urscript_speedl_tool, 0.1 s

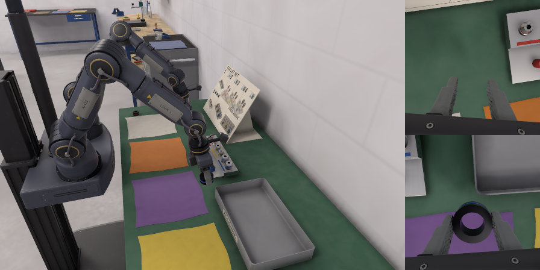R 13 638 783, 17 98 5, 28 0 -96, 49. L -60 645 1248, 28 96 0, 4 -1 -100, 39. Base. Camera 1596, 0 51 86, 100 0 0

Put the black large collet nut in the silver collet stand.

speedl(in_tool([0.057, -0.083, 0.044, 0.00, 0.00, 0.00]), a=5) # right
rq_move(163) # right
speedl(in_tool([-0.067, -0.207, 0.009, 0.06, -0.16, -0.33]), a=5) # left
rq_move(165) # left
set_base([0.000, 0.000, 0.00])
